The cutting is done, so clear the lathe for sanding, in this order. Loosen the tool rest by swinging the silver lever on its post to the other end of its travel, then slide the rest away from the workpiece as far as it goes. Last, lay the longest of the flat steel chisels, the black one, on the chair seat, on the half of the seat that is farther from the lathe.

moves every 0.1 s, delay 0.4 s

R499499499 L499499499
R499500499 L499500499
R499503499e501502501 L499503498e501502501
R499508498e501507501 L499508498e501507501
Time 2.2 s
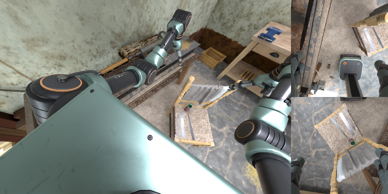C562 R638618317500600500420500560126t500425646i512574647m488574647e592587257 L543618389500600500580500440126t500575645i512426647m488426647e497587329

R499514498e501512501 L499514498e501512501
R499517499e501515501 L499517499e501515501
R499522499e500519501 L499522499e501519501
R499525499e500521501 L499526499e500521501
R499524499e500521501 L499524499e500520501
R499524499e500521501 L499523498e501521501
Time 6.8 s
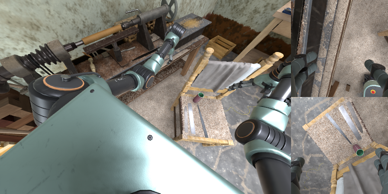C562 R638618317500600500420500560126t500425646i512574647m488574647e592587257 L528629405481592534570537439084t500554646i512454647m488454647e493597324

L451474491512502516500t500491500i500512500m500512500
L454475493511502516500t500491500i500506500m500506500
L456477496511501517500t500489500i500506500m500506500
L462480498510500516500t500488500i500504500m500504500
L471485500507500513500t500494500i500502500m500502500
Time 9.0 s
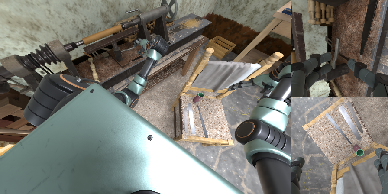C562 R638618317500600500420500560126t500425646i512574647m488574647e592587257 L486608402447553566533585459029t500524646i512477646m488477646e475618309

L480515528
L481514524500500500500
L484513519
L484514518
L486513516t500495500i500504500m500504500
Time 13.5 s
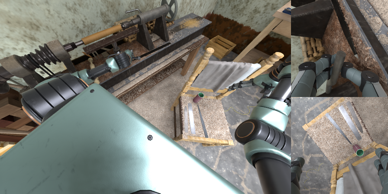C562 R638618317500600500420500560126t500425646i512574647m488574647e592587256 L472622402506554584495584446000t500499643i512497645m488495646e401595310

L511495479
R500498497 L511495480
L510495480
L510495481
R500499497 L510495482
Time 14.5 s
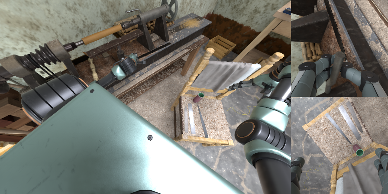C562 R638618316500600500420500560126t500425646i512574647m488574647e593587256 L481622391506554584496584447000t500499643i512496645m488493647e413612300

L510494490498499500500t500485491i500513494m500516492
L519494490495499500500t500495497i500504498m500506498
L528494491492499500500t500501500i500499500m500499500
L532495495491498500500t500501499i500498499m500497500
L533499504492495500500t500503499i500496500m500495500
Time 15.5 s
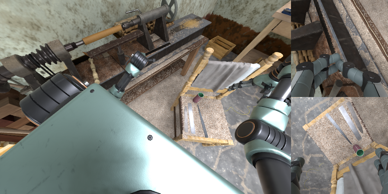C561 R638618317500600500420500560126t500425646i512574647m488574647e593586258 L497623392501566575500575434000t500504643i512491645m488488647e449625299

L516516535502480498500t500505500
L516516535501480498500
L514515533501482498500t500501500
L513514529501483498500
R499498499 L509510523501487498500
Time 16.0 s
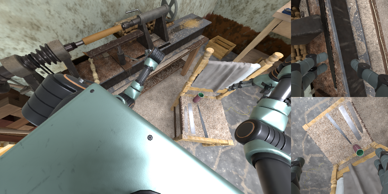C562 R638618317500600500420500560126t500425646i512574647m488574647e592587257 L506632409478567571524575438044t500531646i512470646m488469647e474620307

L506506516501491498500
L503503508501495499500
L500501502
hold
hold
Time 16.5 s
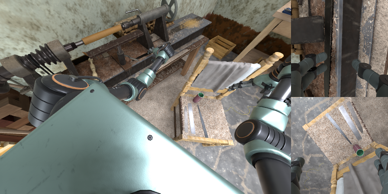C562 R638618317500600500420500560126t500425646i512574647m488574647e592587257 L512638422462567564541574447045t500532646i512469646m488469647e487605320

L495502505
L491505510500501499500
L486505515
L484504517
L485505516
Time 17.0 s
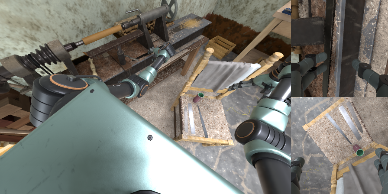C562 R638618317500600500420500560126t500425646i512574647m488574647e592587257 L511640425461566564542574448045t500532646i512469646m488469647e488604322

L488507513
L496506503
L503504494
L508503488
L509502487m500503500
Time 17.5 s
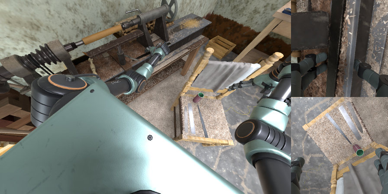C562 R638618317500600500420500560126t500425646i512574647m488574647e592587257 L505643432462567564542574448046t500532646i512469646m488469647e485600327

L508501488499501499500m500505500
L508499490497502498500i500503500m500506499
L508497495494503495500i500504500m500507499
L509495502492504492500i500505500m500508499
L511495507490505491500i500505499m500508499
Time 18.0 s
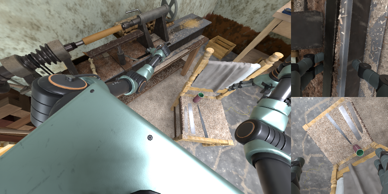C562 R638618317500600500420500560126t500425646i512574647m488574647e592587257 L508644429462567564542574448049t500532646i512466647m488465647e486602324

L514496510489506490500i500505499m500508499
L515497511489506490500
L515498510489506491500m500508499
L513500508491505492500
L509501505493504494500
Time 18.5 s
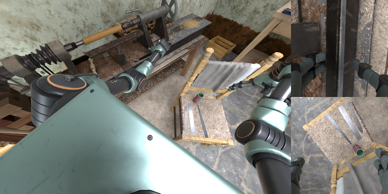C561 R638618317500600500420500560126t500425646i512574647m488574647e593587257 L513642431476579557547561436047t500532646i512469647m488467647e485597330

L504503502496502496500i500501500
Lm500507500
Li500499500
hold
Lt500497500i500501500
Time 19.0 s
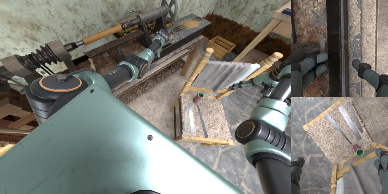C561 R638618317500600500420500560126t500425646i512574647m488574647e593587258 L519640435488587548548547426045t500532646i512471646m488469646e487584337

L500502497t500494499i500504500m500504500
L501500496t500488497i500510498m500509499
L501499496t500481494i500516496m500516497
L500499496t500481493i500517495m500518495
L500499496t500485494i500515495m500517495
Lt500487494i500514495m500516495
L499500497t500490496i500513496m500511497
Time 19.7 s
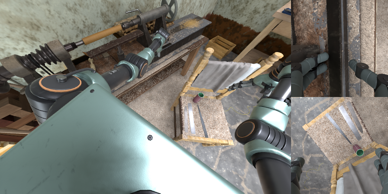C562 R638618317500600500420500560126t500425646i512574647m488574647e593586257 L519640434488587548548547426029t500520643i512476646m488472646e487585336

L499500497t500486495i500516496m500515497
L499500497i500515496
L499500498t500486494i500515496m500513497
L498501498t500485493i500516494m500513496
Lt500486494i500517494m500513496
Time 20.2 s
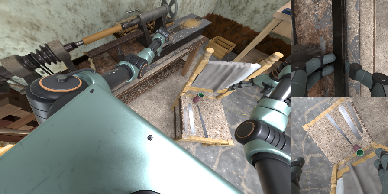C562 R638618317500600500420500560126t500425646i512574647m488574647e592587257 L519639434489587548548547426008t500510640i512486643m488484643e487585336

Li500518493
Lt500487494i500518492
Lt500486493i500519491m500513495
Lt500485493
hold
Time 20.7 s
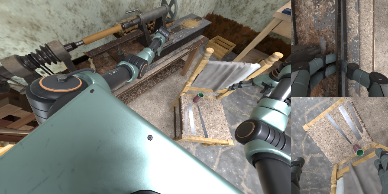C561 R638618317500600500420500560126t500425646i512574647m488574647e592587257 L520638434489587547548546426002t500507640i512488645m488488644e487585337

hold
R499504504502500502500t500508500i500492500m500492500 L499497499500501498500i500520491m500514495
R499510510505499504500t500512500i500488500m500488500 L500491498502503496500
R498518515508498507500t500511500i500489500m500489500 L501484497503504495500i500521490
R495523517512498510500t500509499i500490499m500490499 L504479494503503494500t500484492
R490523514514498512500t500507500i500489500m500489500 L511479488499502493500
R486520509515499512500t500506500i500489500m500489500 L518484481494501492500t500483491i500518491m500515493
R481515503515499513500t500506500i500488500m500488500 L526488474489499491500
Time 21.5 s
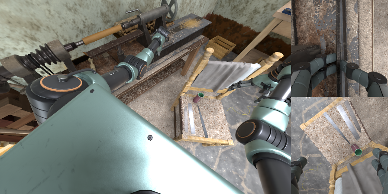C562 R637622321494600505420492559110t500436646i512563647m488563647e594586256 L520636433494587549548545425000t500507641i512490645m488489645e484590334

R476511498515499513500t500507500i500489500m500489500 L530491467486498490500
R471506493515499513500t500507500i500489500m500489500 L527494460485498488500
R468503488514500514500t500508500i500488500m500488500 L519494456487499487500
R466499485514500514500t500508500i500488500m500488500 L510495453488499485500
R463497483514500514500t500509500i500488500m500488500 L505495452488500484500
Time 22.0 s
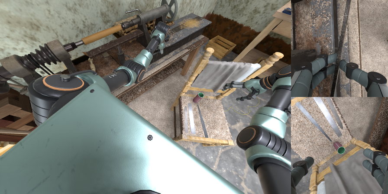C562 R630631326475593527423464552086t500445646i512548647m488548647e594595249 L529631425506591540553531421000t500507641i512491645m488489645e486591333

R462495481514500515500t500509500i500488500m500488500 L502496453487500484500
R461494480513500515500t500510500i500489500m500489500 L501497454487500484500
R461493479513500515500t500512500i500494500m500494500 L499497454487499485500
R461493479513500516500t500512500i500496500m500496500 L498497455487499485500
R463492481512501516500t500512500 L497496458486500486500
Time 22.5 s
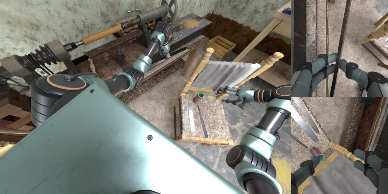C562 R611632320453573550437433538054t500458646i512529647m488529647e589612232 L538629400531594517557496418000t500506641i512490645m488489645e479602327

R464492483511501516500t500506498i500494498m500494498 L497497459486500486500
R465493486511501517500t500503500i500499500m500499500 L496497459485500486500i500520489
R467494488511501517500t500502500 L495498460485499486500
R470496492510500517500 L497497463484499487500
R473498496510500517500 L498498463484500488500
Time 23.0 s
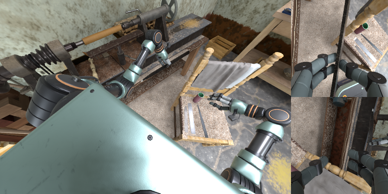C562 R593628312439548563456414524032t500474646i512522647m488522647e581622212 L538628380552586498553466423000t500506641i512490646m488488645e464613321

R479500501509501516500t500501500i500501500m500501500 L499497464484500488500
R483502504508501515500 L501498464484500488500
R488501504506501512500 L503497465484500489500t500485492
R492502503504500508500 L505498465484501489500
R496501502502500504500 L508498465484501489500
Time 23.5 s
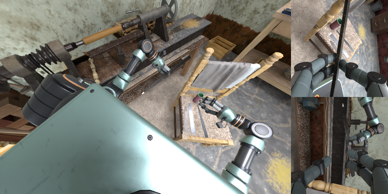C562 R578625308430516570484402507028t500476646i512521647m488521647e570627204 L538627360570568478543436437000t500506641i512490646m488488645e450618314

L510498465484501489500
L513498465484501489500
L515498464483501489500
L518498465484501490500
L520498465484501490500
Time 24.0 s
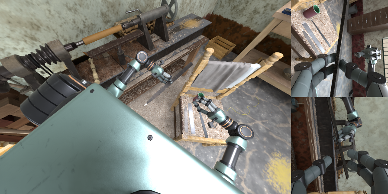C562 R573626310430500571500400500028t500477646i512522647m488522647e566628205 L541627342581545461528413459000t500506641i512490646m488488645e445623304

L521498465485502489500
L520498468486502490500
L517499475489501493500i500522488
L512498483493501495500
L505499491
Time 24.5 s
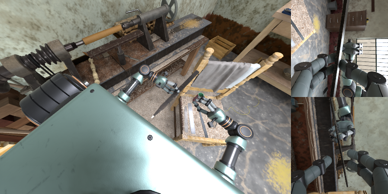C561 R573626310430500571500400500028t500477646i512522647m488522647e566628206 L550626324586516451510401486000t500506641i512490646m488488645e452628289

R499499499
L499498499500500500500
hold
hold
hold
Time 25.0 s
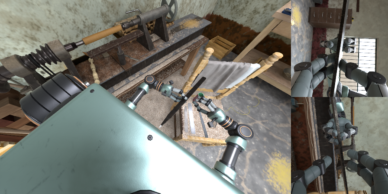C561 R573626310430500571500400500028t500477646i512522647m488522647e566628206 L557625314585500448500400500000t500506641i512490646m488488645e458629281

R499498499
R499498498
hold
R499499499 Lt500486493
hold
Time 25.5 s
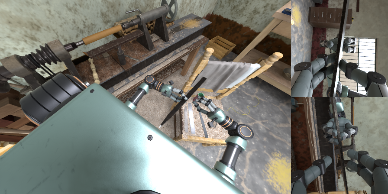C561 R573626310430500571500400500028t500477646i512522647m488522647e566628206 L557625314585500448500400500000t500506641i512490646m488488645e458629281

hold
R495498503500500498500
R491497507499500496500
R488496510499500494500
R487496512498501493500
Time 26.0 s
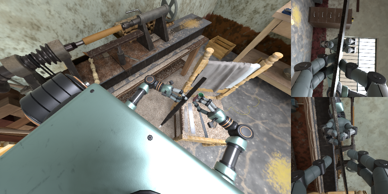C561 R573626310430500571500400500028t500477646i512522647m488522647e566628205 L557625314585500448500400500000t500506641i512490646m488488645e458629281

R486497513498501494500
R486498512499500495500t500504500i500495500m500495500
R487499511t500505500
R490500509t500505500i500495500m500495500 Li500523487
R494500505t500505500i500494500m500494500
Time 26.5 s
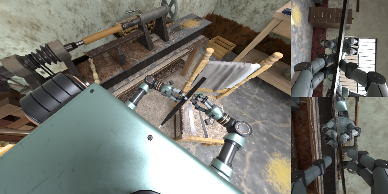C561 R568625315430508571491400502028t500477646i512522647m488522647e560629211 L557625314585500448500400500000t500506641i512490646m488488645e458629281

Rt500505500i500495500m500495500
Rt500505500i500494500m500494500
Rt500505500i500494500m500494500
Rt500505500i500494500m500494500
Rt500505500i500494500m500494500
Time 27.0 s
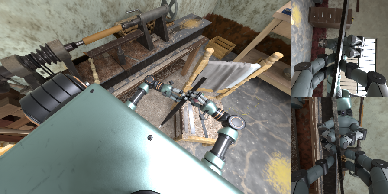C562 R564625320430510571488401503015t500483646i512515647m488515647e556628215 L557625314585500448500400500000t500506641i512490646m488488645e458629281

Rt500501500i500497500m500499500
Rt500510495i500492496m500492496
Rt500520489i500485492m500484492
Rt500527483i500480488m500479488
Rt500525485m500480489
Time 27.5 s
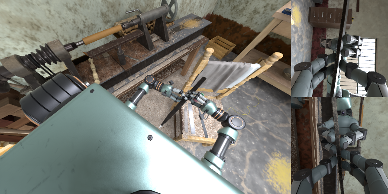C561 R564625320430510571488401503003t500489646i512509648m488509648e556628215 L557625314585500448500400500000t500506641i512490645m488488645e458629281

Rt500525485i500480489m500479489
Ri500480490
hold
L499499500t500490495i500518490m500511495
Lt500497499i500506498m500504499
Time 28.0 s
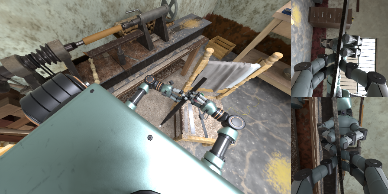C561 R563625320431510571488401503000t500491645i512507646m488508646e556628215 L557625314585500448500400500000t500506642i512490646m488488645e458629281

Lt500501500i500499500m500499500
Lt500502500i500498500m500498500
Lt500503500i500498499m500497499
Lt500504500i500497499m500497499
Lt500504500
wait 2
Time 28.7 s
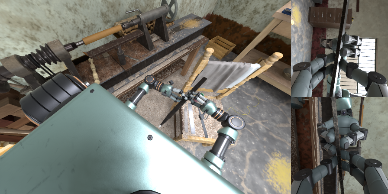C561 R564625320431510571488401503000t500491645i512507646m488508646e556628215 L557625314585500448500400500005t500507642i512487646m488485646e458629281

hold
R505497493
R512496486
R522495476
R531496469499502500500
